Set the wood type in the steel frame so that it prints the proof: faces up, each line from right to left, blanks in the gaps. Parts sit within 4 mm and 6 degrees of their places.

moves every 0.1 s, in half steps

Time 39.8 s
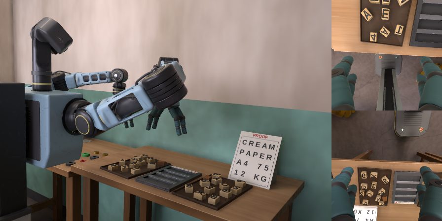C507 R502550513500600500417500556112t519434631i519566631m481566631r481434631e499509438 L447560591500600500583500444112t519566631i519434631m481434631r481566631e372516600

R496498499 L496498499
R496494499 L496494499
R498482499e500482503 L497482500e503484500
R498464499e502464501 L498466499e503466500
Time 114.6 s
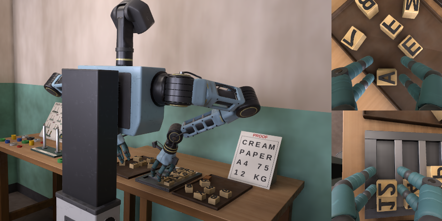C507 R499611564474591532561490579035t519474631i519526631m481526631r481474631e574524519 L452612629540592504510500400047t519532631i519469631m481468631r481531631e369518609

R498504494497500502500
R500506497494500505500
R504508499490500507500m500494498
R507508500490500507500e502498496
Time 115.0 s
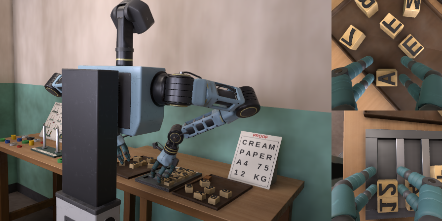C507 R499612564472592529561494579035t519474631i519526631m481527631r481475631e573523519 L452613629540592504510500401047t519532631i519469631m481468631r481531631e370519609

R504504499492500506500m500493498r500504499
hold
hold
Rm500493499
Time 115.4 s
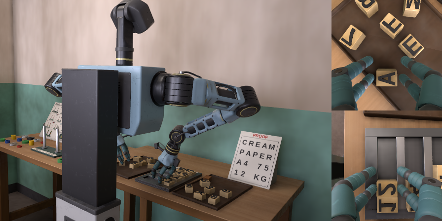C507 R499613564469592525561498579035t519474631i519526631m481527631r481474631e574523519 L451613629540592504510500401047t519532631i519469631m481468631r481531631e370518609

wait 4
Rm500493499
hold
hold
Rt500494500i500506500m500499500r500498500 Lt500495500i500505500m500505500r500495500
Rm500500499r500497500 L499500496
R499498496m500501500r500496500 Lt500495500
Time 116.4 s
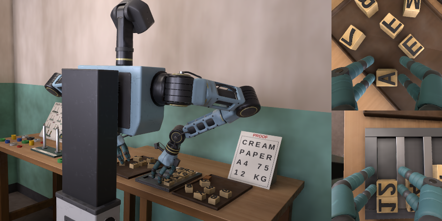C507 R499613564469592525561498579042t519470631i519529631m481527631r481473631e574523519 L451613629540592504510500401041t519529631i519471631m481471631r481529631e370518609

Rr500496500 Lt500496499i500506499m500506499r500494499
R499494496m500501500 L500496497t500489497i500516496m500517496r500483495
R499490496m500501500 L500490497t500484495i500525492m500526492r500474491
R500478497m500502500 L502478499t500502501i500497501m500501500r500500501
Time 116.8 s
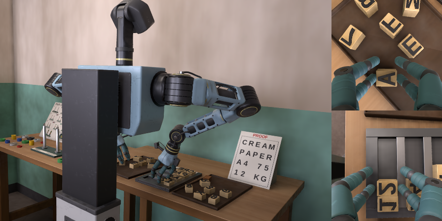C507 R499612564469592525561498579046t519468631i519531631m481529631r481469631e574523518 L451613629540592504510500401018t519518629i519484628m481475631r481525631e369518609

R503468498m500502500 L500466497r500501501
R515468504m500502500 L500456497m500499500r500501500
R532478509501498502500 L505454496502502499500
R559486518501494502500e516474465 L526464488502508499500r500498499
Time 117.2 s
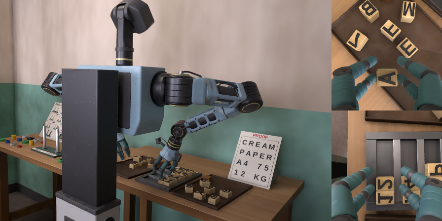C507 R501607564469592525561498580047t519468631i519531631m481531631r481469631e575518516 L452606629540591504510500400034t519525631i519475631m481473631r481528631e366518606

R579490525502492503500m500501500e520486447 L554476479503516500500m500501500
R595494529502492503500e521494441 L598484463503530500500e568504564
R599496531502492503500e515494451 L632488452506542501500r500498500e601510584
R599498531501492504500 L653492444506548498500m500502500e626516587
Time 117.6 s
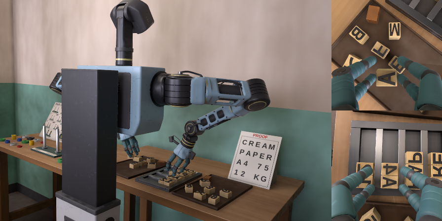C507 R517606570466591525557499582047t519468631i519531631m481531631r481469631e579516507 L466603624540592500494503400035t519526631i519474631m481473631r481527631e377518615

R596500530500490503500 L656494442508550497500r500497500e645512578
R596502530501490502500 L655498440506550495500m500503500
R595504529501490502500 L654500438506550495500
R593508527502492503500 L651506441505550496500
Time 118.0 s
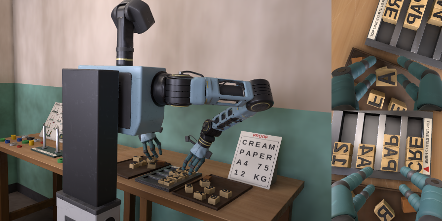C507 R534606576463590523552500586047t519468631i519531631m481531631r481469631e580517503 L494603614540591491463507407035t519526631i519474631m481473631r481527631e404521628

R588512526502492503500 L643508444505548496500m500503500
R571512521501494502500 L617510456505538496500r500497499
R550510517500494500500 L583510467504528495500
R524506509 L542506483m500504499
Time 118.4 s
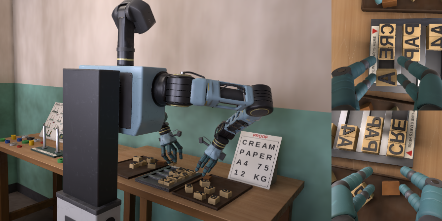C507 R549609580460589521548501588047t519468631i519531631m481531631r481469631e579521502 L517605605537591483441509420035t519526631i519474631m481473632r481526631e427524628

L515502494
R497498500502500499500
R497498500
hold
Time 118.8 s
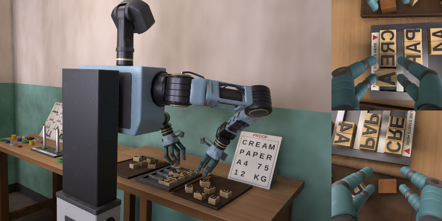C507 R549609580460589521547500588047t519468631i519531631m481531631r481469631e579521503 L519605604538591483439510421035t519526631i519474631m481474631r481527631e429525628

Lr500496499
hold
L496500501m500504499
L494500502
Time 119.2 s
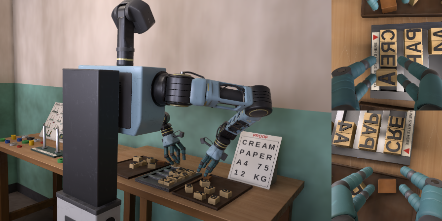C507 R550609581460589522547500588047t519468631i519531631m481531631r481469631e579521503 L519605605538591483439511421035t519526631i519474631m481474631r481527631e429525628

R497498500
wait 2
Lr500495499
hold
R496502498 L500506497501500502500
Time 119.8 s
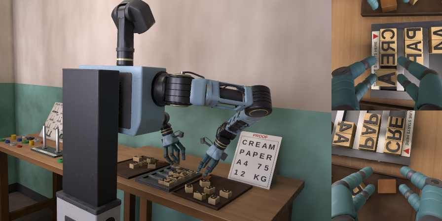C507 R550609581460589522547500588047t519468631i519531631m481531631r481469631e579521503 L519605605538591483439511421035t519526631i519474631m481474631r481527631e429525628

R497510500500502500500 L502520493
R497516500 L504530492501498502500
R497520500 L502528493501498502500
R497518500 L501520494
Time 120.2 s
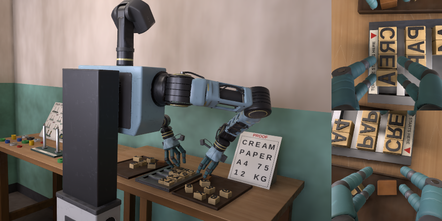C507 R549612581460589522548500588047t519468631i519531631m481531631r481469631e579523504 L520610604537591484440510421035t519526631i519474631m481474631r481527631e431527627

R499514498 L496512495r500495500
R499510498 L496506495498500501500
L498504497495500504500
L502506499492500506500m500505499r500495499
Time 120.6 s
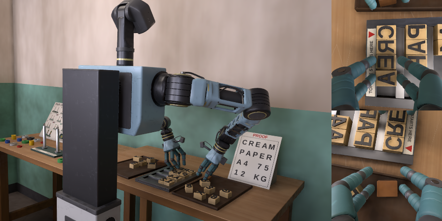C507 R549614581460589522548500588047t519468631i519531631m481531631r481469631e579524504 L520612604536592483440509421035t519526631i519474631m481473631r481526631e432528627

L504508502489500508500
L504506502489500508500e516504495
Lm500506498
hold
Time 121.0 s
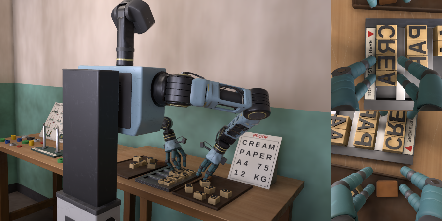C507 R549614581460589522548500588047t519468631i519531631m481531631r481469631e579524504 L520613604532592477440501420035t519526631i519474631m481473631r481526631e434529626

L499500498
Lm500506499
hold
Rt500505500i500495500m500495500r500505500 Lt500506500i500494500m500500499r500502499
Lm500499500r500503499
R497500500t500505500 L498498497i500495500m500498500r500504499
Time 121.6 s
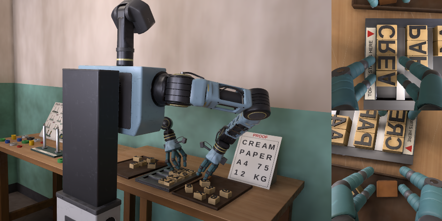C507 R549614581460589522548500588041t519472631i519529631m481529631r481472631e579524504 L520613604532592477440501420043t519530631i519471631m481473630r481527631e434529626

Rt500508498i500489498m500489498r500511498 Lm500498500r500503500
Rt500515495i500477493m500477493r500523493 L498494497m500497500r500503500
R499496498t500499500i500500501m500499500r500501500 L496492498r500502501
R499486498t500495501i500506501 L497486500m500498500
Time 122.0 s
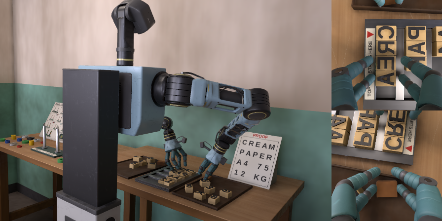C507 R549614581460589522548500588015t519482628i519514628m481526631r481475631e579524504 L520612604532592477440501420046t519532631i519469631m481470631r481531631e434529626

R499472498i500512503 L497474500
R496460498 L490466500
R498454497r500501500e504476495 L472470503
R488458497m500498500e503474498 L444480512
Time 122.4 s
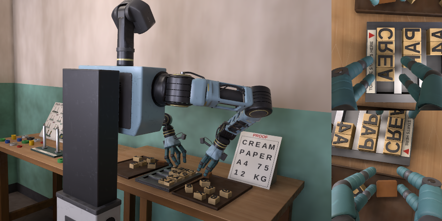C507 R549608581460589522548500588035t519474631i519525631m481527631r481473631e579521502 L519607604532592477440501420046t519532631i519469631m481469631r481531631e431526627

R466468498502502499500 L413486521499502498500
R434480500503506498500 L388490525497504500500
R399486499505508496500r500502499 L378494527
R370490498506510495500m500497499 L375498527498504501500
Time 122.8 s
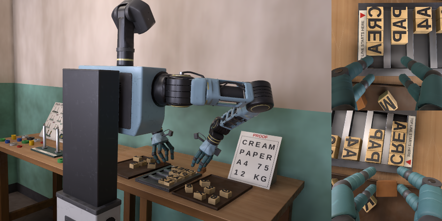C507 R540604581462589525551498586035t519474631i519526631m481527631r481473631e579517503 L501605608532592476439501421047t519532631i519469631m481469631r481531631e414523629

R358494498508512497500 L375502527
R356500496508512497500 L375504527500504500500
R361506495508512497500r500503499 L378510525498504501500e397486467
R375512494506510498500r500503500 L391512522498504501500
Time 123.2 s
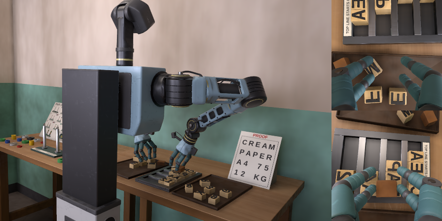C507 R514604581467589531556492582035t519474631i519526631m481526631r481473631e576515515 L479606613532591475437501422047t519532631i519469631m481469631r481531631e393521624

R402512497506508498500 L416514516
R438510497504506499500r500504500 L446510511
R470504497 L472506503
hold
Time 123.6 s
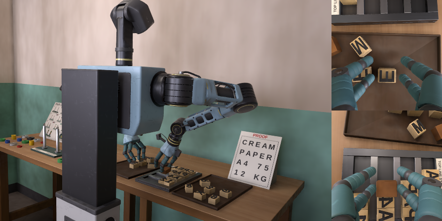C507 R501606581470589534559490580035t519474631i519526631m481527631r481473631e572521522 L467608616532591474436500423047t519532631i519469631m481469631r481531631e384521620

R500500497501502502500
hold
hold
Rm500496499r500504499
Rm500496499
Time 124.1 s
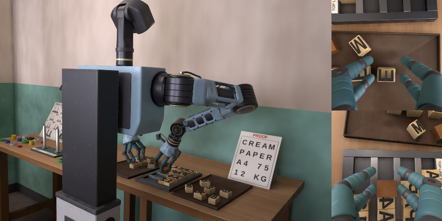C507 R500606581469589535560490579035t519474631i519526631m481527631r481474631e572521522 L467608616532591474436500423047t519532631i519469631m481469631r481531631e383521620

Rm500496500
R502500496 L502498496
L504498495
R502500496
